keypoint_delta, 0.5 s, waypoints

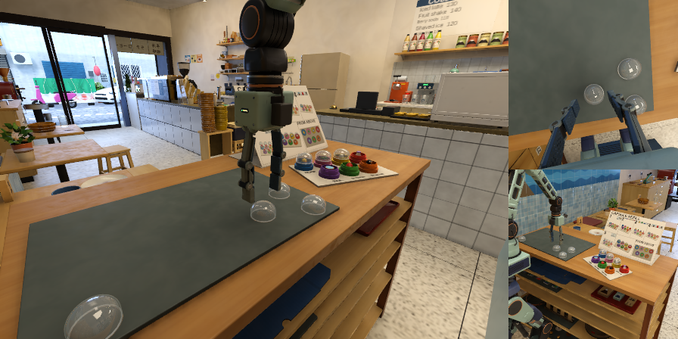R 18 194 427, 0 100 1, 72 0 70, 67. Base. Camera 272, 0 35 94, 100 -1 0

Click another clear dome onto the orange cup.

R502521500493500507507500492 B500500500
